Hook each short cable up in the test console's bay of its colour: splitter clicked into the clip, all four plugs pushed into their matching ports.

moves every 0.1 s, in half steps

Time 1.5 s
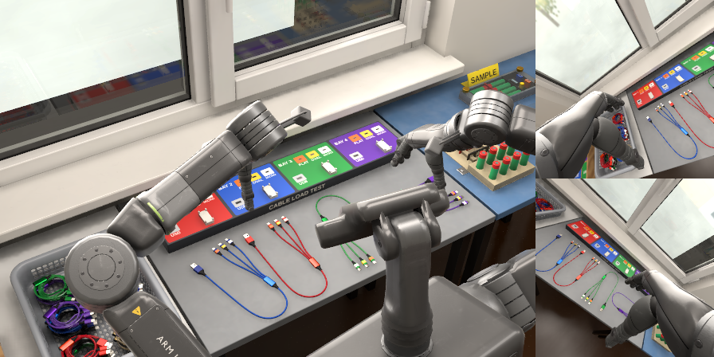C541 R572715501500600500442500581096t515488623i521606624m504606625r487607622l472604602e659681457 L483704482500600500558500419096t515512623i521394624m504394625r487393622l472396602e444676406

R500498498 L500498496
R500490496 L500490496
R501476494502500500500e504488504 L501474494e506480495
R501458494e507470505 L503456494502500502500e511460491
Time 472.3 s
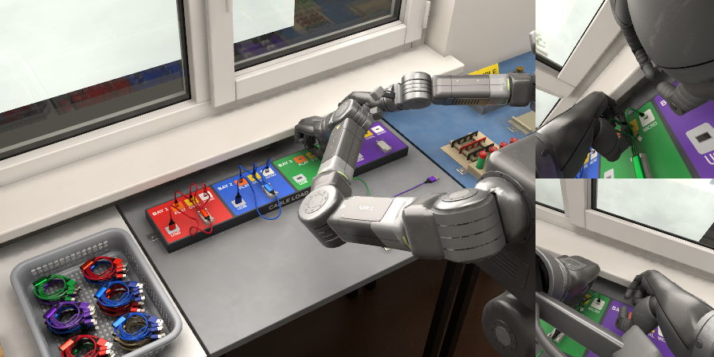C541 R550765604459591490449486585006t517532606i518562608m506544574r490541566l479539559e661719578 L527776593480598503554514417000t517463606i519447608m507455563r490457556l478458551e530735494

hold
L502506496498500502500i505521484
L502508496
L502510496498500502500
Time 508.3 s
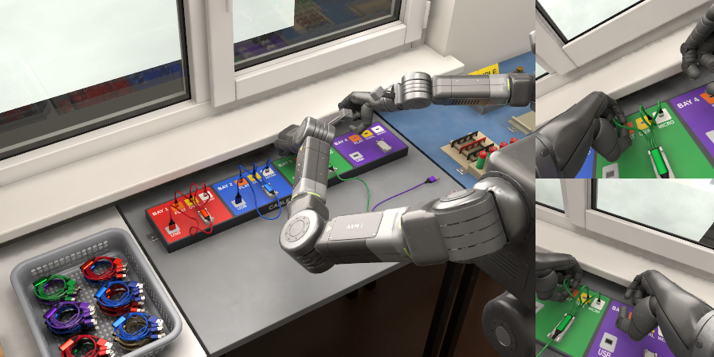C541 R550765604459591490449486585006t517532606i518562608m506544574r490541566l479539559e661719578 L520777590514596523559510420000t516463606i519446608m507455562r490457556l478458551e521738480

hold
L502494500502500498500t504486492i503513491
R502496498 L502496500
L502500500
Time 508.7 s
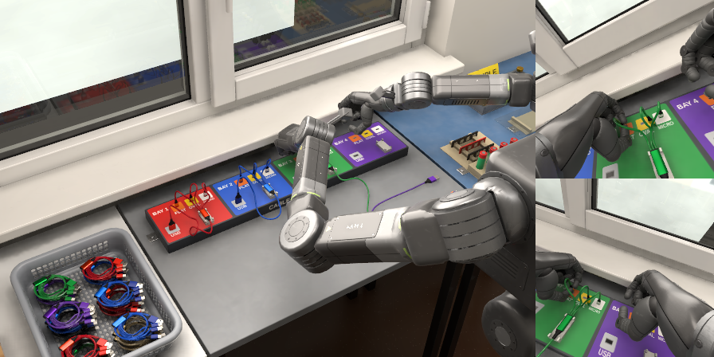C541 R550765604459591490449486585006t517532606i518562608m506544574r490541566l479539559e661719578 L521776590515596523559510420000t517463606i519446608m507455562r490457556l478458551e521738480

L502504500500500502500
L502506498
hold
Lt504483490i503515489
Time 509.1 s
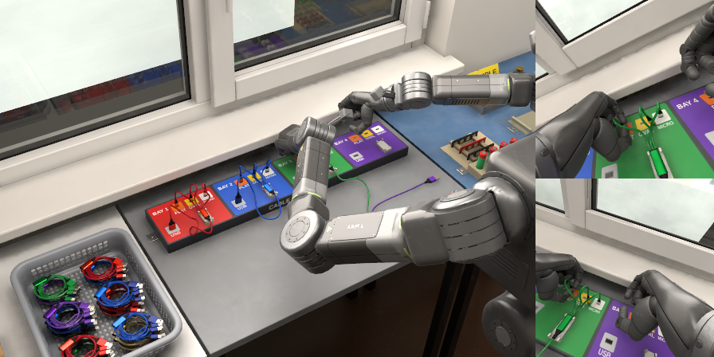C541 R550764604459591490449486585006t517532606i518562608m506544574r490541566l479539559e661719578 L521777590514596523559511420000t517463606i519446608m507455562r490457556l478458551e521738480

Lt504481488i504518487
L502504498t505478485i505520484
Lt505476483i505522482
L502502498t506472479i506525478
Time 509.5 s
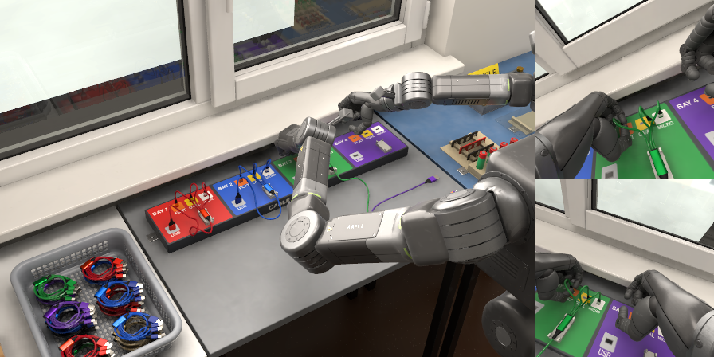C541 R550764604459591490449486585006t517532606i518562608m506544574r490541566l479539559e661719578 L521777590514596523559511420000t517463606i519446608m507455562r490457556l478458551e521738480

L502496500e494492503
L500494500
L500496498t506474480i506524478
L500500496t506478484i505521482
